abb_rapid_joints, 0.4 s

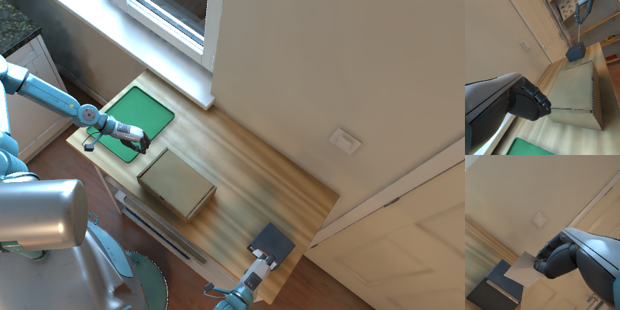R joints -16 32 7 131 -161 36 -165, 445 -303 205, 61 7 -79, 78 10 62, 0, tips 16 40 123, 21 50 124, 4 53 124. L joints 100 75 -139 121 -33 -6 115, 387 238 143, 15 -30 -94, -76 58 -30, 0, tips 15 -41 124, 22 -51 125, 4 -49 125. Torso joints 453. Base. Camera 149 -273 1318, 36 23 -90, 75 -65 13
T_ROB_R: MoveAbsJ [-15.8,31.6,7.1,130.6,-160.6,35.8,-165.4], vmax, fine, tool0;
T_ROB_R: g_MoveTo 0.0;
T_ROB_R: Set_thumb [15.7,39.7,122.6];
T_ROB_R: Set_index [20.8,50.1,124.2];
T_ROB_R: Set_middle [3.8,52.5,124.4];
T_ROB_L: MoveAbsJ [99.9,74.6,-138.8,120.7,-33.3,-5.7,114.7], vmax, fine, tool0;
T_ROB_L: g_MoveTo 0.0;
T_ROB_L: Set_thumb [14.9,-41.2,124.1];
T_ROB_L: Set_index [21.7,-50.9,125.5];
T_ROB_L: Set_middle [4.2,-49.4,125.2];
Set_torso [452.7];
Set_base [0.0,0.0,0.0];

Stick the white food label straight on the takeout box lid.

T_ROB_R: MoveAbsJ [-15.7,31.7,7.3,130.9,-160.3,36.3,-165.4], vmax, fine, tool0;
T_ROB_R: Set_thumb [16.7,53.8,117.6];
T_ROB_R: Set_index [19.4,38.9,120.2];
T_ROB_R: Set_middle [4.4,47.5,122.5];
T_ROB_L: MoveAbsJ [100.0,74.6,-138.9,120.7,-33.2,-5.7,114.7], vmax, fine, tool0;
T_ROB_L: Set_thumb [15.8,-44.3,123.0];
T_ROB_L: Set_index [21.2,-47.6,124.4];
T_ROB_L: Set_middle [4.3,-48.4,124.4];
